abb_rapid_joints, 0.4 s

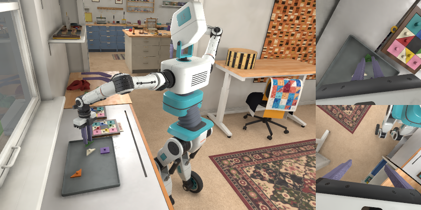R joints -14 136 34 95 -45 97 -152, 390 -325 381, 0 0 -100, 0 100 0, 128. L joints 42 110 -73 97 -77 60 2, 244 622 32, 0 0 -100, 28 -96 0, 25. Torso joints 328. Base. Camera -742 1094 786, 61 -66 -44, -71 -70 5
T_ROB_R: MoveAbsJ [-13.8,135.6,33.7,95.3,-44.6,96.5,-152.5], vmax, fine, tool0;
T_ROB_R: g_MoveTo 128.0;
T_ROB_L: MoveAbsJ [41.7,109.5,-73.4,96.6,-77.3,59.6,2.5], vmax, fine, tool0;
T_ROB_L: g_MoveTo 24.6;
Set_torso [328.4];
Set_base [0.0,0.0,0.0];

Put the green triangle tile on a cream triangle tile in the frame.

T_ROB_L: MoveAbsJ [41.5,109.2,-73.7,96.5,-77.3,59.1,3.0], vmax, fine, tool0;
T_ROB_L: g_MoveTo 0.0;
Set_base [-0.1,-0.1,0.0];
